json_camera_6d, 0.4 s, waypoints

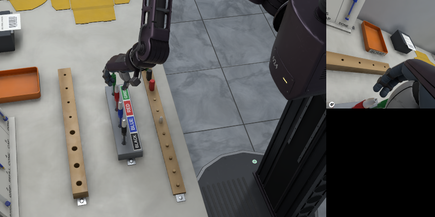R -126 -67 1293, -6 60 80, -88 -40 23, 27, tips 13 19 104, 20 59 105, 5 59 105, -8 34 55, -18 33 50. Base. Camera 1146, 6 -60 -80
{"arm": {"position": [-0.126, -0.067, 1.293], "rotation": [-0.462, 0.692, -0.554, -0.885, -0.404, 0.233], "gripper": 0.027, "thumb": [0.013, 0.019, 0.104], "index": [0.020, 0.059, 0.105], "middle": [0.005, 0.059, 0.105], "ring": [-0.008, 0.034, 0.055], "little": [-0.018, 0.033, 0.050]}, "base": [0.000, 0.000, 0.000]}

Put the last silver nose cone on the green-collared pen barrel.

{"arm": {"position": [-0.066, -0.067, 1.275], "rotation": [-0.244, 0.764, -0.597, -0.968, -0.232, 0.098], "gripper": 0.027, "thumb": [0.012, 0.019, 0.104], "index": [0.020, 0.059, 0.105], "middle": [0.006, 0.059, 0.105], "ring": [-0.008, 0.034, 0.055], "little": [-0.018, 0.033, 0.050]}, "base": [0.000, 0.000, 0.000]}
